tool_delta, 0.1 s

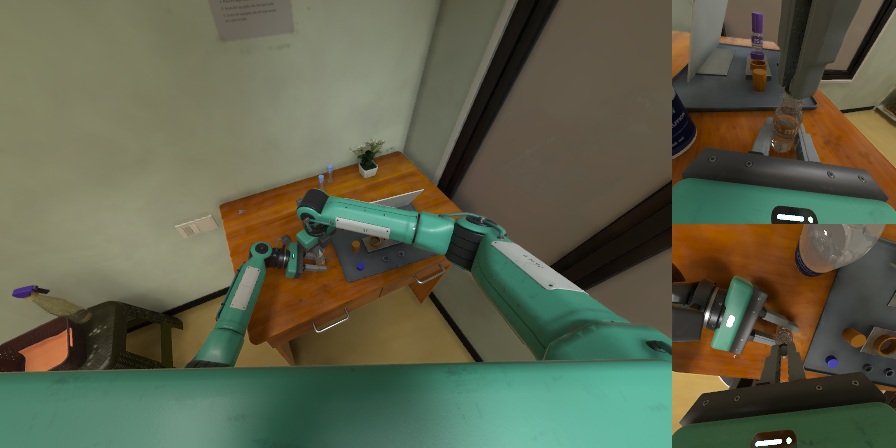R -54 674 418, 1 100 0, 74 0 67, 11. L -46 754 418, 94 33 6, 6 1 -100, 30. Base. Head -1 52. Camera 776, 0 79 62, 100 0 0

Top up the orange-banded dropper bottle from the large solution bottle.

R500500502500500500494 L500500500500500500494 B500500500
